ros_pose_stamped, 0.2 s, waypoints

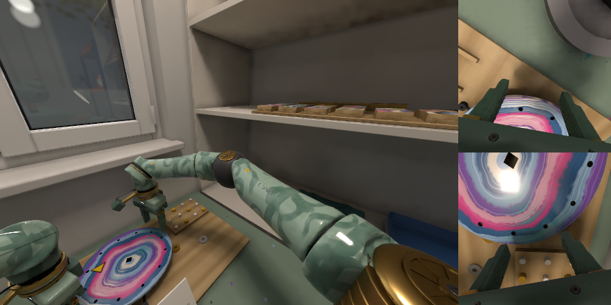R 671 -213 92, 1 -1 -100, 96 27 1, 71. L 580 22 68, -1 1 -100, 93 37 0, 70. Base. Camera 188 -70 519, 62 -70 -35, -75 -66 0
right_pose: {position: {x: 0.6712, y: -0.2132, z: 0.0922}, orientation: {x: 0.602, y: 0.798, z: -0.002, w: 0.008}}
right_gripper: {position: 0.0707}
left_pose: {position: {x: 0.5795, y: 0.0217, z: 0.0683}, orientation: {x: -0.559, y: -0.829, z: -0.002, w: 0.006}}
left_gripper: {position: 0.0701}
base: {forward: 0.0000, left: 0.0000, turn_left: 0.000}

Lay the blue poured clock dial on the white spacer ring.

right_pose: {position: {x: 0.6808, y: -0.2280, z: 0.0794}, orientation: {x: 0.556, y: 0.831, z: -0.002, w: 0.007}}
left_pose: {position: {x: 0.5807, y: 0.0227, z: 0.0678}, orientation: {x: -0.559, y: -0.829, z: -0.003, w: 0.004}}
base: {forward: 0.0001, left: -0.0002, turn_left: 0.000}
